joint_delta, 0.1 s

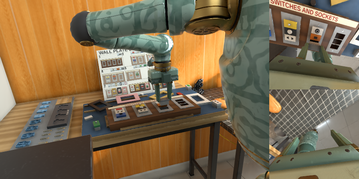R joints 74 47 -81 100 109 -105 85, 465 -241 113, 0 0 -100, 0 -100 0, 110. L joints 73 85 -94 137 95 -88 102, 279 339 101, 0 0 -100, 35 -94 0, 38. Torso joints 401. Base. Camera -437 348 408, 93 14 -34, 12 -99 -8

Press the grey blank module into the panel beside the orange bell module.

L529497455496482519496489 B500500500
